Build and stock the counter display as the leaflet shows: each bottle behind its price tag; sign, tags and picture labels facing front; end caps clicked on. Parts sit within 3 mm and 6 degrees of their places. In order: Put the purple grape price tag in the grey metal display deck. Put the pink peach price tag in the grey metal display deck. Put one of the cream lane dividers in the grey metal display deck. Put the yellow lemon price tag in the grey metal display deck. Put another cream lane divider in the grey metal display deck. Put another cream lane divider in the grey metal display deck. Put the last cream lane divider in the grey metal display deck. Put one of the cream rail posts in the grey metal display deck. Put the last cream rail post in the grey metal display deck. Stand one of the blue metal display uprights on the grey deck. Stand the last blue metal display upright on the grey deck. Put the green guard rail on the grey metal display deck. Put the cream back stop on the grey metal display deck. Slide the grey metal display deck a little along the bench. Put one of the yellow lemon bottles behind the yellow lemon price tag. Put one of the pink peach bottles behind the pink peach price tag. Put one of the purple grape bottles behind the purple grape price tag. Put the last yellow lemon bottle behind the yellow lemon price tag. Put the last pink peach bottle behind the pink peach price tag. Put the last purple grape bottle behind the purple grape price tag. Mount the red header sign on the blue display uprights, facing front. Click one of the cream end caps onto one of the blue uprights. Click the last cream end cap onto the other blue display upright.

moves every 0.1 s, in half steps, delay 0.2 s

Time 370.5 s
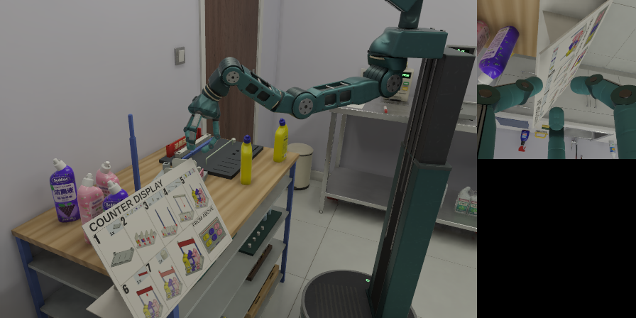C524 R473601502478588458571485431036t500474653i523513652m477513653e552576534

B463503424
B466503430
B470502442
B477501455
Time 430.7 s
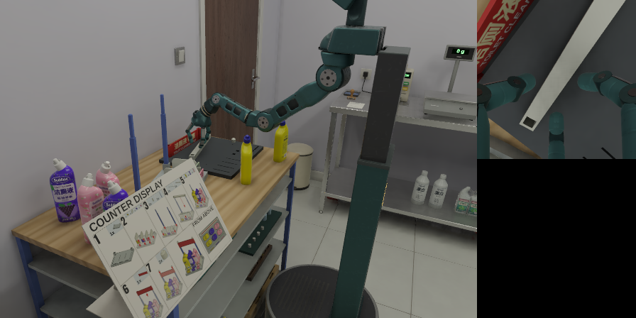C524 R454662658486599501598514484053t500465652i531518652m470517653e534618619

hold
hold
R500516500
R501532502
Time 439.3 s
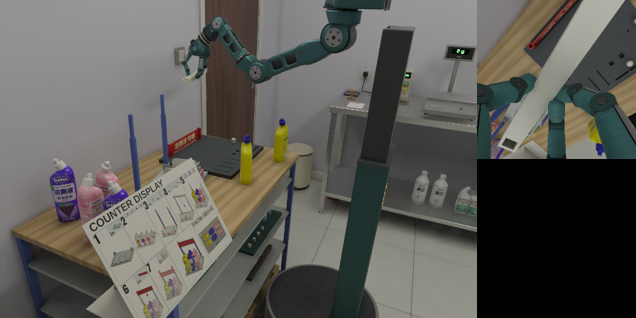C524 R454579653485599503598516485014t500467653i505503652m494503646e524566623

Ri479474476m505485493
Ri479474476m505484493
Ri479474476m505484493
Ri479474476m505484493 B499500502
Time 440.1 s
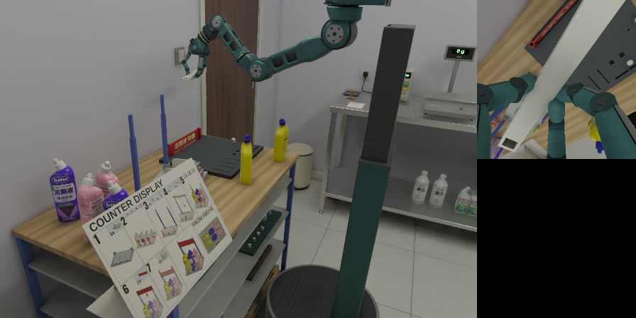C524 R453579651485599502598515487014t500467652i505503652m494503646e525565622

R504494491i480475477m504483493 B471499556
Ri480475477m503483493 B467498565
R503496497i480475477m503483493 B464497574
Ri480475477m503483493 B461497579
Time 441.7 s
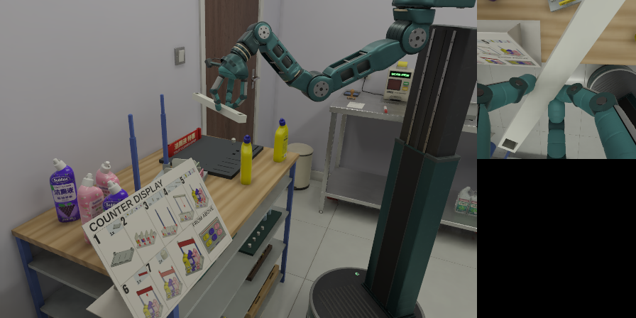C524 R496578523486599491581516557014t500467652i505503652m494504646e567565550

R493502502500502500500i480475477m503483493 B503499508
Ri480475478m502483494 B509499516
Ri480475478m502483494 B516500530
R500502494i480475478m502483494 B521500543
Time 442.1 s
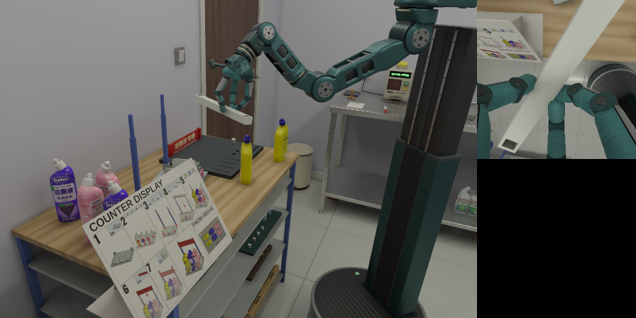C524 R498578520486599491580516558014t500467652i505503652m494504646e570565548

Ri480475477m502483494 B527501554
Ri480475477m502483494 B531501563
R500500496i480475477m502483494 B536502571
Ri480475477m502483494 B539502577
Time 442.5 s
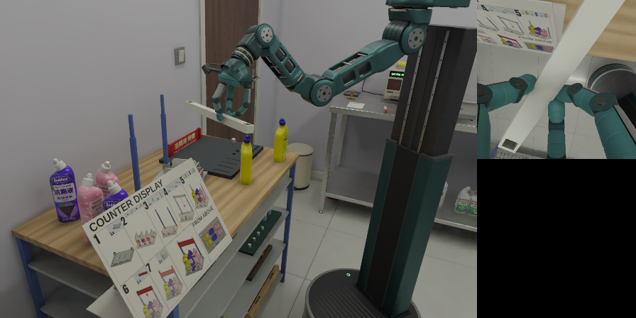C524 R497578501487599490574516565014t500467652i505503652m494504646e565566536

Ri480475477m502483494 B541503583
R500500496i480475477m502483494 B543503587
R503500495500498500500i480475477m502483494 B544504589
Ri480475477m502483494 B544504587
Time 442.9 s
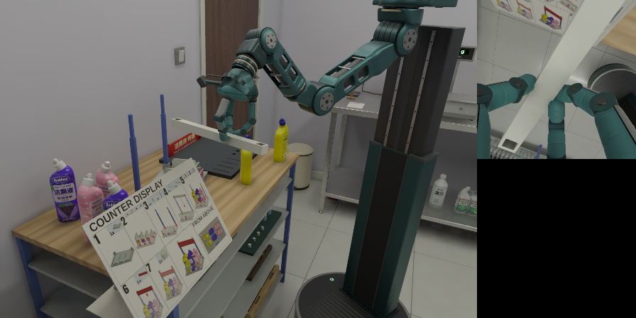C524 R501578457490599487557516581014t500467652i505503652m494504646e561566510

Ri480475477m502483494 B543504585
Ri480475477m502483494 B541504579
Ri480475477m502483494 B539503574
Ri480475477m502483494 B535503565
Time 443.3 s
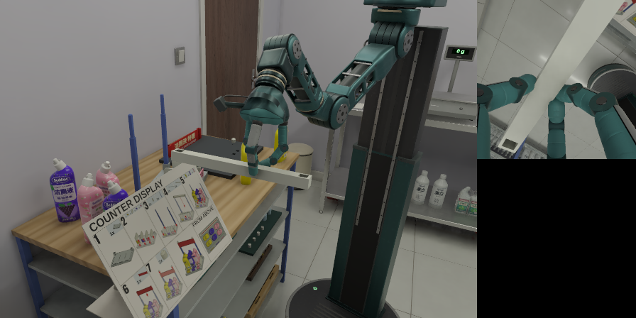C524 R518578413494599485535516592014t500467652i505503652m494504646e562565480

R501496504i480475477m502483494 B531502557
Ri480475477m502483494 B525502548
Ri480475477m502483494 B519502536
R499496505i480475477m502483494 B513501525
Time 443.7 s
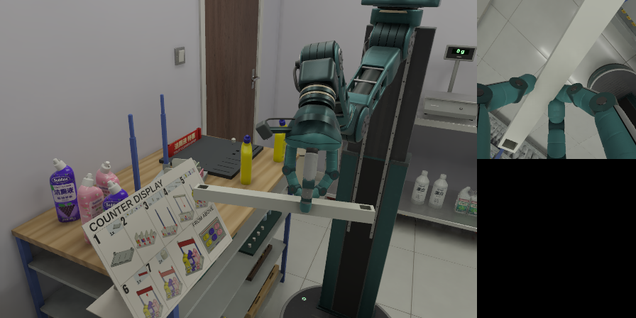C524 R536579384497599484517516597014t500467652i505503652m494504646e569565456

Ri480475477m502483494 B508501512
R497496506500502500500i480475477m502482494 B504501501
Ri480475477m502482494 B505501491
Ri480475477m502482494 B510501479
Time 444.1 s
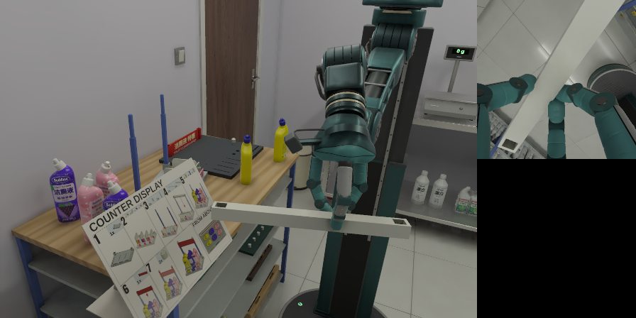C524 R544578374498599484511516598014t500467652i505503652m494504646e573565446

R498500501i480475477m502482494 B516501467
Ri480475477m502482494 B522500455
R492504495i480475477m502482494 B527500445
Ri480475477m502482494 B532499437
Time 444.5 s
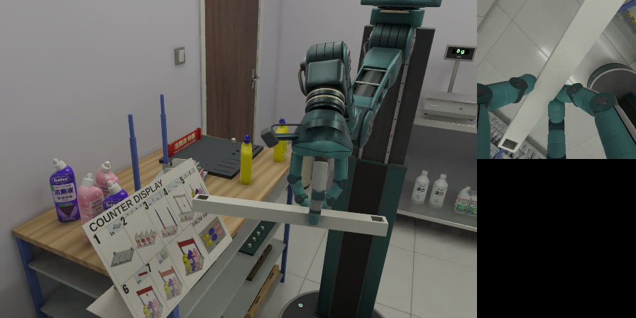C524 R533578376496599484518516597014t500467652i505503652m494504646e567565445

R496500501i480475477m502482494 B535498428
Ri480475477m502482494 B538498420
R497500503i480475477m502482494 B541497416
Ri480475477m502482494 B543497412
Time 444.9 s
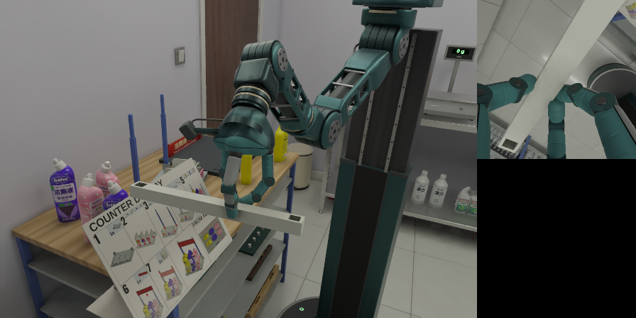C524 R501578381494599485534516593014t500467652i505503652m494504646e548565444

R496500502i480475477m502482494 B544496410
Ri480475477m502482494 B545496410
Ri480475478m502482494 B544496412
Ri480475478m502482494 B543496415
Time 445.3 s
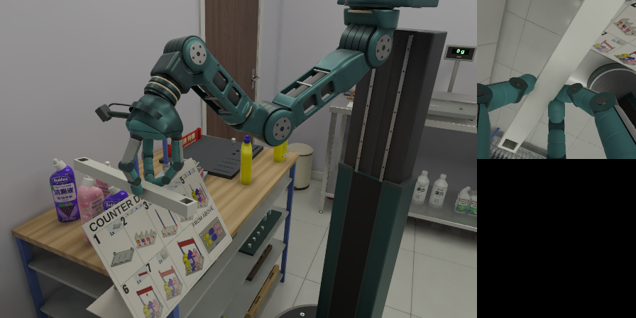C524 R460578398491599487555516582014t500467652i505503652m494504646e521565447

Ri480475478m502482494 B540496420
Ri480475478m502482494 B538497427
R504498502i480475478m502482494 B534497435
R504498499i480475477m502482493 B530497443
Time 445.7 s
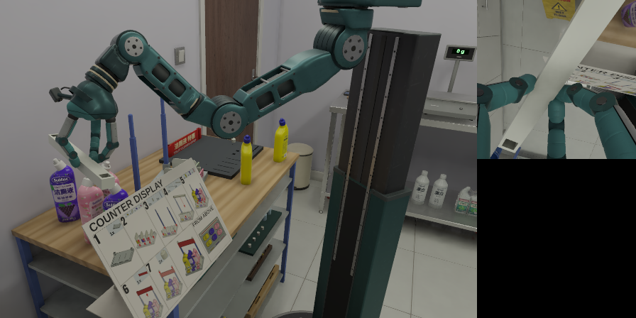C524 R424578423488599490573516567014t500467652i505503652m494504646e496565457

Ri480475477m502482493 B525498452
R504498499i480475478m502482494 B520498464
Ri480475477m502482494 B514499475
R505496497i480475477m502482494 B509499484
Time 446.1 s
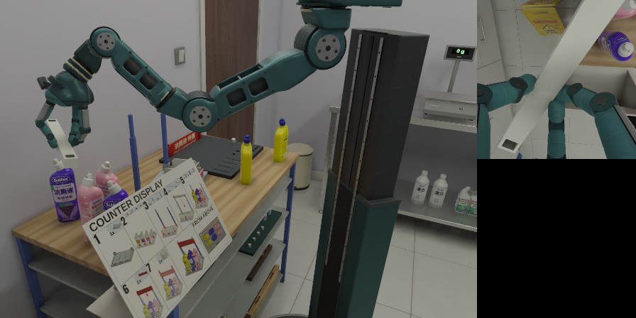C524 R406579443487599491582516555014t500467652i505503652m494504646e479565468

R505496495i480475478m502482494 B503499493
Ri480475478m502482494 B500499491
Ri480475478m502482494 B499499481
R503498505i480475478m502482494 B500499466
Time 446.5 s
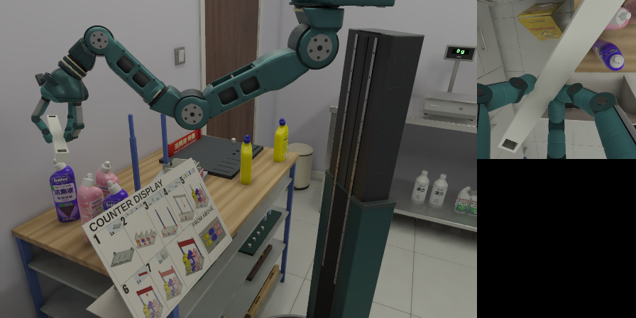C524 R400578450486599492585516551014t500467652i505503652m494504646e474565472

Ri480475478m502482494 B500499453
R497500508i480475478m502482494 B499499443
R497500506i480475478m502482494 B499499434
Ri480475478m502482494 B499499427
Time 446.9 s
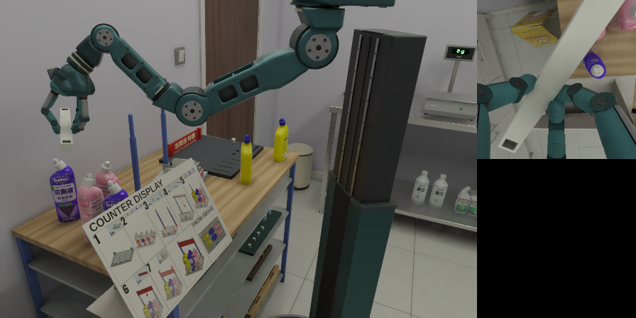C524 R397578468485599494589516542014t500467652i505503652m494504646e473565479

Ri480475478m502482494 B499499421
Ri480475478m502482494 B499499419
Ri480475478m502482494 B498499418
Ri480475478m502482494 B498499420
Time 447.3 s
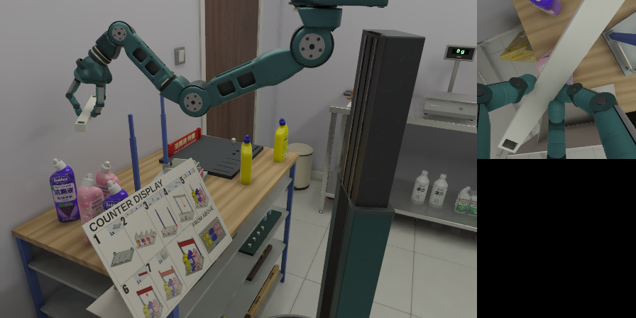C524 R397578505485599497596516522014t500467652i505503652m494504646e474565499

Ri480475478m502482494 B498499423
R502498499i480475477m502482493 B499499429
Ri480475477m502482493 B499499436
Ri480475478m502482494 B499499447
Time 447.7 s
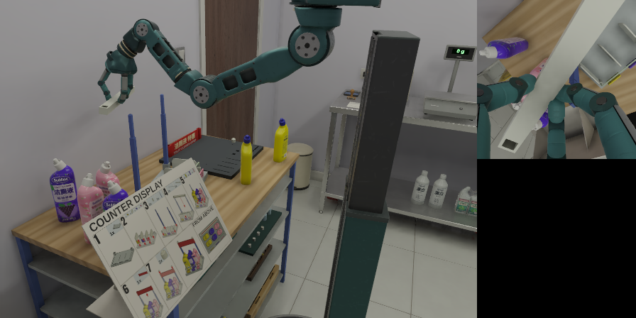C524 R406578543484599500599516500014t500467652i505503652m494504646e479565520

Ri480475477m502482494 B499499458
R498500496i480475477m502482494 B499499471
Ri480475478m502482494 B499499483
R499498494i480475478m502482494
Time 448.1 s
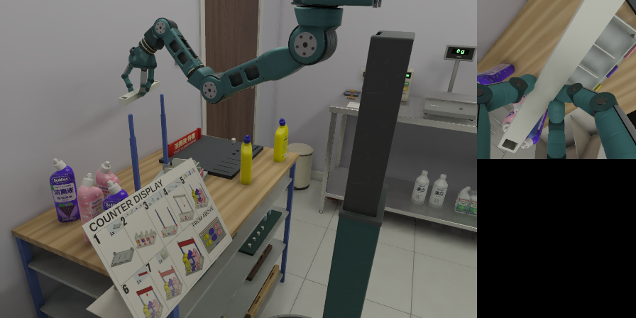C524 R415578564484599502598516487014t500467652i505503652m494504646e486565534

R499498494i480475478m502482494
Ri480475478m502482494
Ri480475478m502482494
Ri480475478m502482494
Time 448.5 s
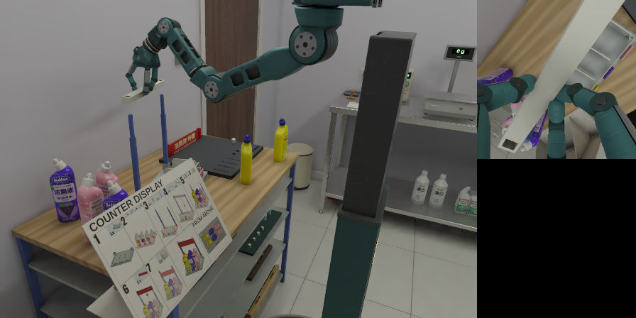C524 R417578568484599503597516484014t500467652i505503652m494504646e487565537

R501500502i480475477m502482493
Ri480475477m502482493
Ri480475478m502482494
Ri480475477m502482494
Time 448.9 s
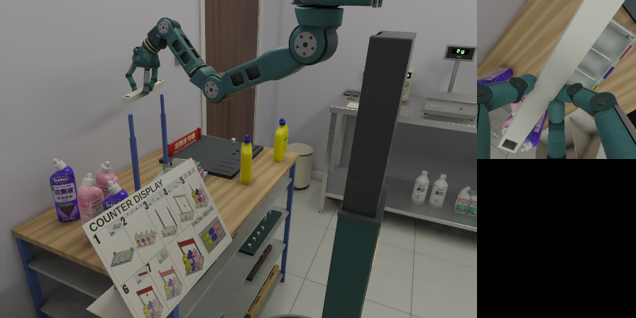C524 R417578568484599503597516484014t500467652i505503652m494504646e487565536

Ri480475477m502482494
R501500497i480475478m502482494 B500500500
R505500485i480475478m502482494
R510502469i480475478m502482494
R516506451i480475477m502482493
R519508442501500502500i480475477m502482493
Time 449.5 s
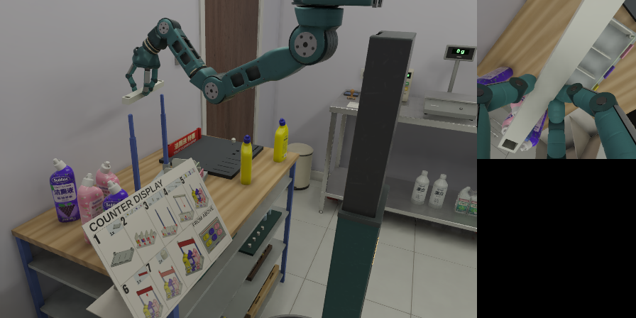C524 R418578566484599503597516484014t500467652i505503652m494504646e487566536

R516516456i480475478m502482494
R508522474i480475477m502482494
R503516494498500501500i480475477m502482494
R502506499i480475478m502482494
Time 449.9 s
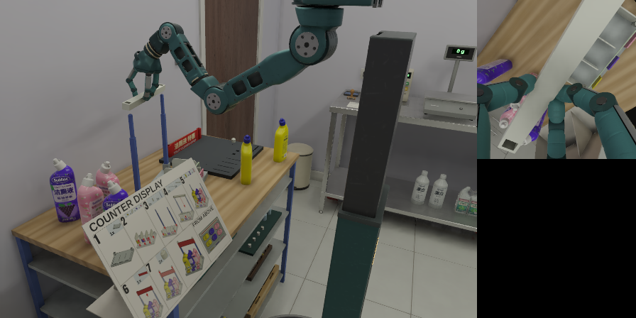C524 R420581557483599504597517484014t500467652i505503652m494504646e489573530

Ri480475478m502482494
Ri480475478m502482494
R499500498501500497500i480475477m502482493
R499500503498500485500i480475477m502482493
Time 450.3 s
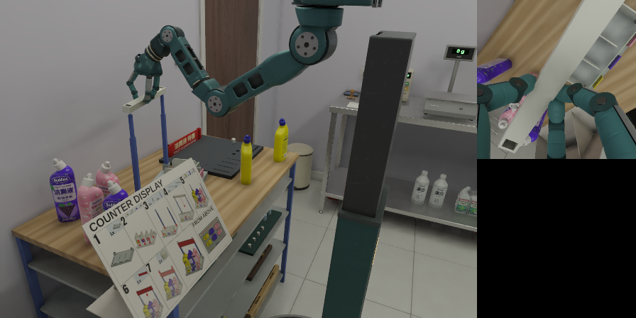C524 R421583556483598503597517484014t500467652i505503652m494504646e490575529

R501502506497498472500i480475478m502482494
R501504506497498476500i480475477m502482494
R499506503i480475477m502482494
R500506500i480475478m502482494
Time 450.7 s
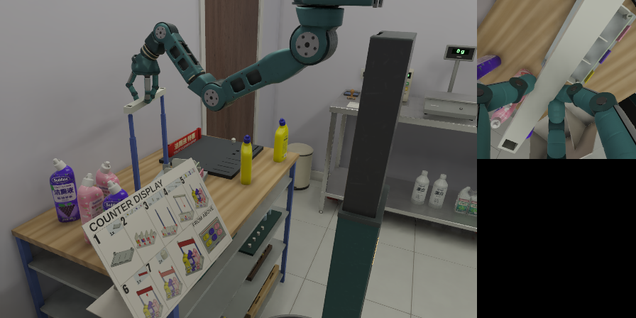C524 R421583557496600501599504484014t500467652i505503652m494504646e487570530

R502504499i480475478m502482494
R502506499i480475478m502482494
R500508500i480475477m502482493
R500510500i480475477m502482493
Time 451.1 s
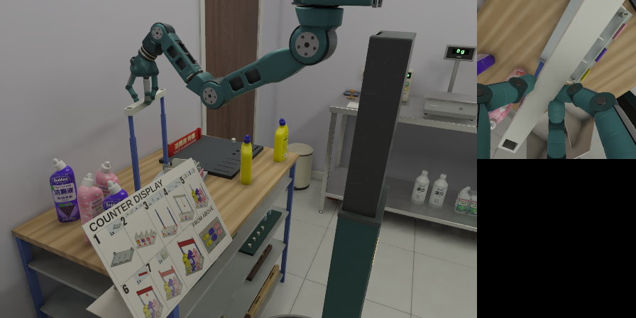C524 R421584557498600501599502485014t500467652i505503652m494504646e486569530

R500512500i480475478m502482494
Ri480475477m502482494
Ri480475477m502482494
Ri480475478m502482494
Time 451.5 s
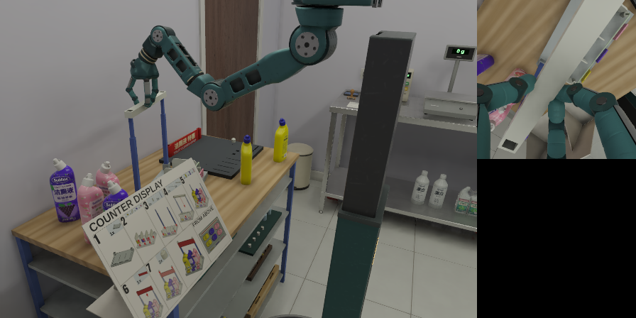C524 R421587557498600501599502485014t500467652i505503652m494504646e486570530

Ri480475478m502482494
R500502500i480475478m502482494
R500516500i480475477m502482493
R500536500i480475477m502482493
R500554500502500499500i480475478m502482494
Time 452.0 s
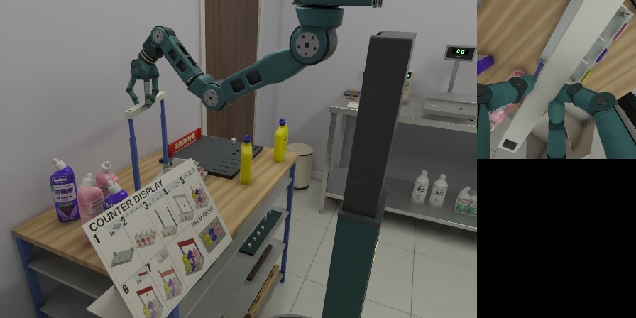C524 R421587557497600501599503484014t500467652i505503652m494504646e487570530

R500562500i480475478m502482494
R500558500i480475478m502482494
R500548500i480475477m502482493
R500526500i480475477m502482493
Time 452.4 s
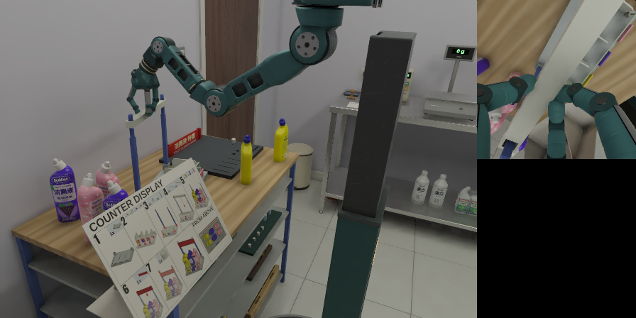C524 R421597557498600501599502485014t500467652i505503652m494504646e489575528

R502510499i480475478m502482494
Ri480475477m502482494
Ri480475477m502482494
Ri480475478m502482494
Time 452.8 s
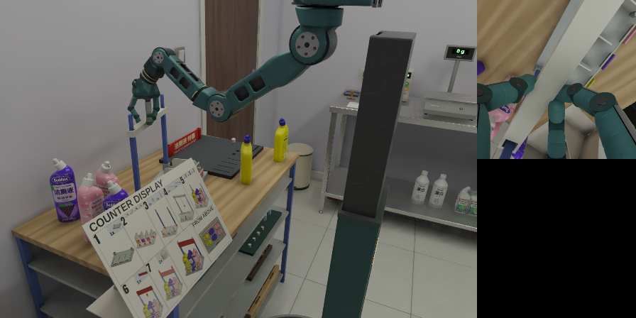C524 R421603557498600501599502485014t500467652i505503652m494504646e491578527

Ri480475478m502482494
Ri480475477m502482493
R501498502i480475477m502482493
Ri480475478m502482494
Ri480475477m502482494
R500498500i480475477m502482494
Ri480475477m502482493
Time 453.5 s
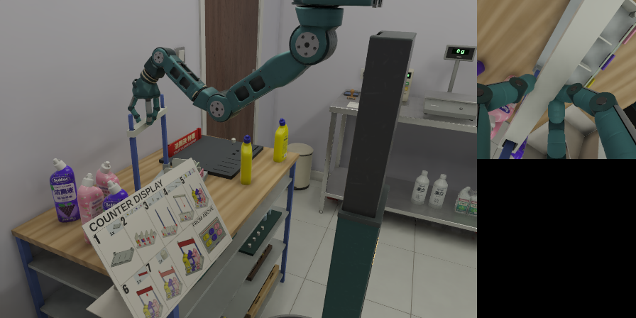C524 R421603557498600502599502485014t500467652i505503652m494504646e491578527

R500500500i480475478m502482494
R498504501i480475478m502482494
R498506501i480475478m502482494
R500504500i480475477m502482493
R500504500i480475477m502482493
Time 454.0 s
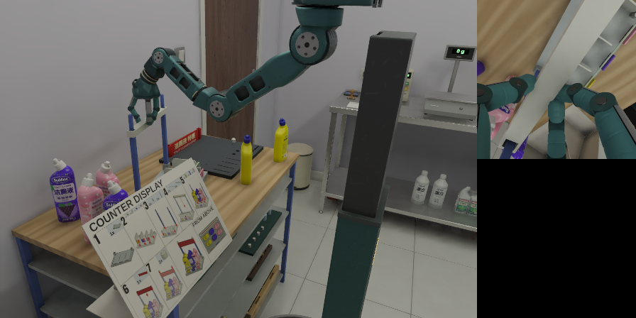C524 R421604557498600502599502485014t500467652i505503652m494504646e491578527

R500504500i480475477m502482493
R502506499i480475477m502482494
R502508499i480475477m502482494
R500510500i480475477m502482494
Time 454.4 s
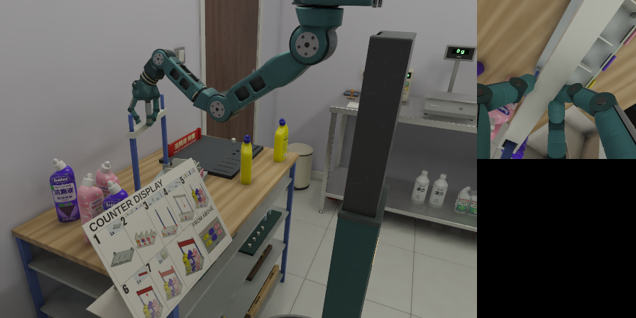C524 R421605557498600501599502485014t500467652i505503652m494504646e492578527

R500512500i480475478m502482494
R500510500i480475478m502482494
Ri480475477m502482493
Ri480475477m502482493
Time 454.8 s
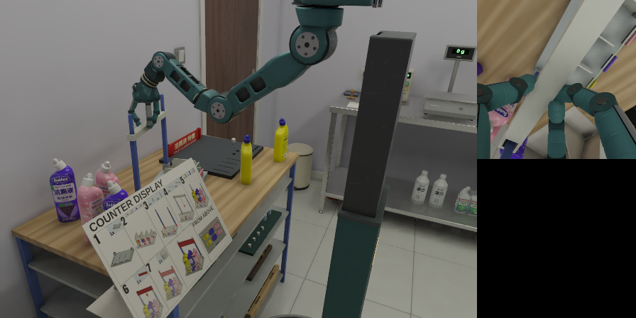C524 R421607557498600501599502485014t500467652i505503652m494504646e492579527

Ri480475477m502482493
Ri480475477m502482494
R500506500i480475477m502482494
R500524500i480475477m502482494
R502544499i480475478m502482494
R502560499i480475478m502482494
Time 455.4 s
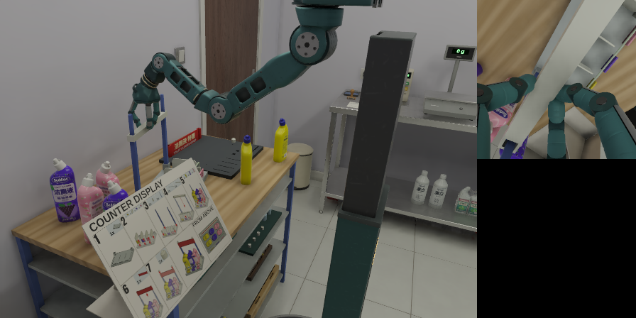C524 R421608557498600502599502485014t500467652i505503652m494504646e492580527

R500568500i480475477m502482493
R500572500i480475477m502482493
R500570500i480475477m502482493
R500570500i480475478m502482494
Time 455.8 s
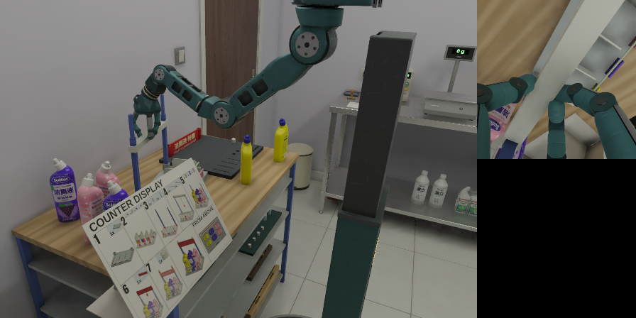C524 R421619557498600501599502485014t500467652i505503652m494504646e495583525

R500570500i480475477m502482494
R502572499i480475477m502482494
R502572499i480475477m502482493
R500570500i480475477m502482493
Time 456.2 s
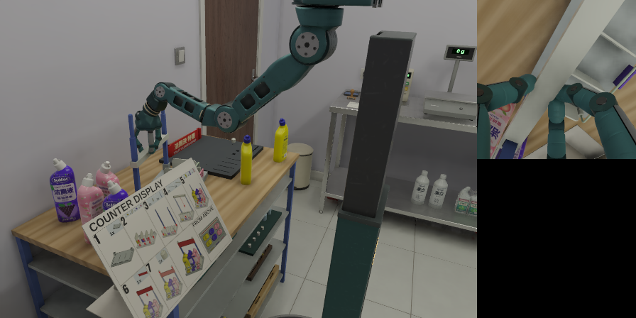C524 R421634557498600501599502485014t500467652i505503652m494504646e498586524

R501570502i480475478m502482494
R501570502i480475478m502482494
R500564500i480475478m502482494
R500554500i480475477m502482493
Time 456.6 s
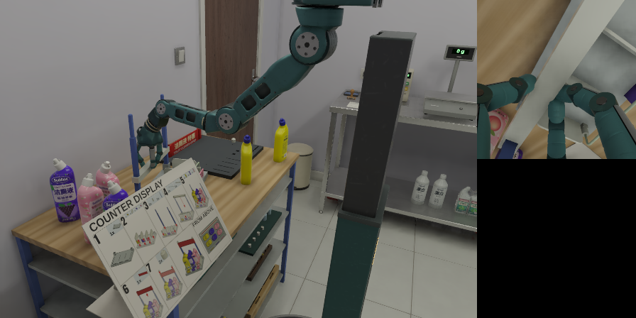C524 R421649557498600501599502485014t500467652i505503652m494504646e498587524

R500536500i480475477m502482493
R500516500i480475477m502482493
Ri480475478m502482494
Ri480475478m502482494
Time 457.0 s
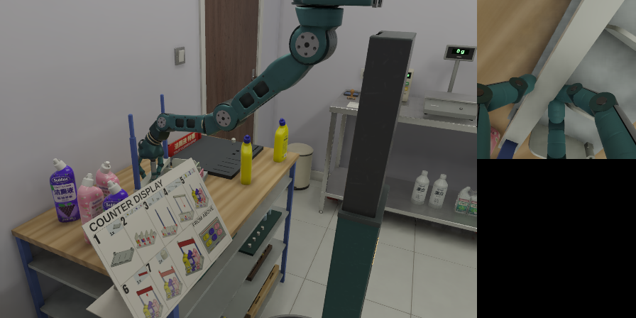C524 R421660557498600501599502485014t500467652i505503652m494504646e496584525

Ri480475478m502482494
R500500500t500523491i487486489m502490497
Rt500502499i499498499m500499499
Rt500499500i501500500m499500500
Rt500499500i501501500m498501500
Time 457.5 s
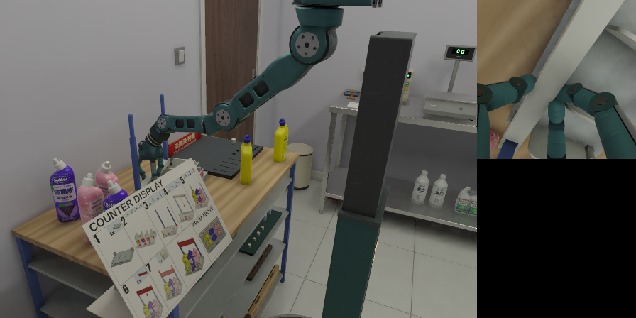C524 R421661557498600502599502485015t500467652i505503652m494504646e496584525

Rt500499500i502501500
Rt500499500i502501500m497502501
Rt500493500i511507500m485509504
Rt500491500i519511500m483510505
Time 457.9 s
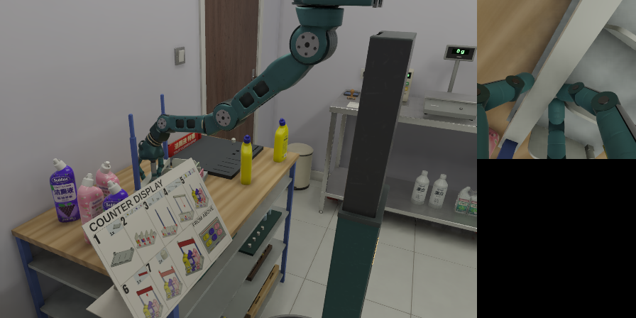C524 R421661557498600502599502485019t500463652i507504652m492505646e496584525

Rt500494500i522512500m484509505
Rt500499500i514508500m490506503
Rt500504500
Rt500505500
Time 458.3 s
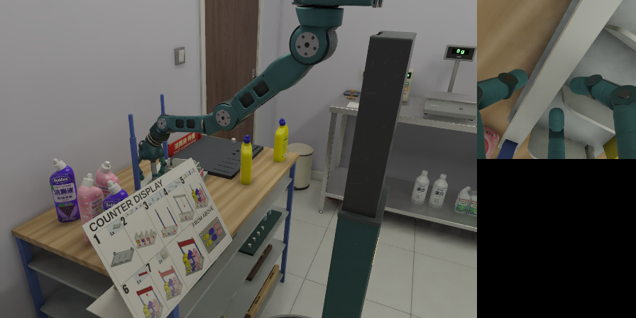C524 R421661557498600502599502485051t500456652i525515652m476514651e496584525

Rt500505500m498501500
Rt500505500
R500488500t500505500
R500468500t500505500
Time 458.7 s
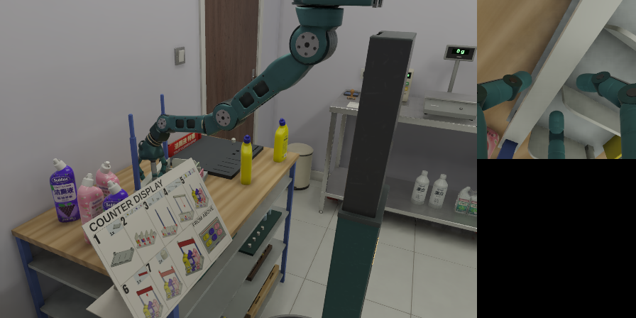C524 R421661557498600502599502485053t500461652i529517652m472516652e496584525

R504454500500496500500i497498500m504498500
R514450501499490498500t500505500
R530458503497482499500t500505500
R546472508496472500500t500505500i497498500m504498500
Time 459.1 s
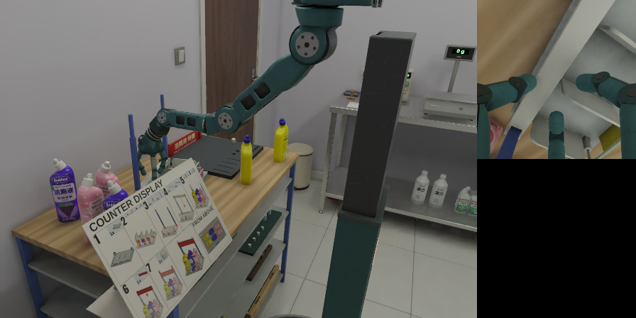C524 R422654557498600502599503487048t500467652i528516652m473516652e498586524

R561486508494464501500t500505500i497498500m503498500
R566492510494460501500t500505500i497498500m503498500
R568494509496460500500t500505500i497498500m504498500
R570496508497460502500t500505500i497498500
